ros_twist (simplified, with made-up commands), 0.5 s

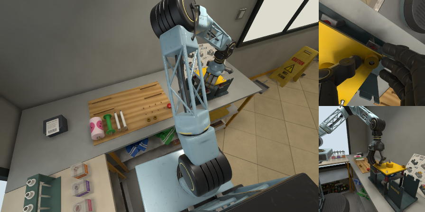R 560 -398 224, -1 0 -100, -54 84 0, 38, tips 0 -32 176, 30 28 178, 0 29 179, -30 28 178. Base. Head -19 53. Camera 10 179 889, 57 -20 -80, -33 -94 0

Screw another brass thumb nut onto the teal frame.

twist: {linear: {x: 0.000, y: 0.000, z: 0.040}, angular: {x: 0.00, y: 0.00, z: 0.00}}
gripper: {position: 0.042}
thumb: {thumb_x: 0.000, thumb_y: -0.004, thumb_z: -0.002}
index: {index_x: 0.000, index_y: 0.007, index_z: 0.000}
middle: {middle_x: 0.000, middle_y: 0.004, middle_z: -0.002}
ring: {ring_x: 0.000, ring_y: 0.004, ring_z: -0.001}
cmd_vel: {linear: {x: 0.000, y: 0.000}, angular: {z: 0.000}}
head: {pan: 0.00, tilt: 0.00}
